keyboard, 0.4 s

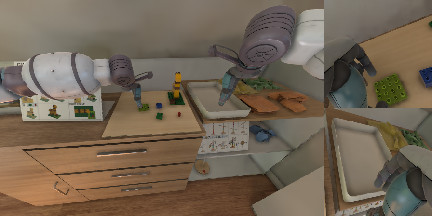R 261 236 394, -3 100 4, 55 -2 84, 45, tips 22 25 153, 29 90 155, 6 91 154. L -124 342 518, 13 99 3, 25 -1 -97, 36, tips 23 -19 141, 23 -97 143, 9 -54 93. Base. Camera 1247, 0 59 80, 100 0 0

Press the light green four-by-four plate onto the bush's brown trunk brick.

R> d40 r18 s30 k1 q10 l2 L> d1 f1
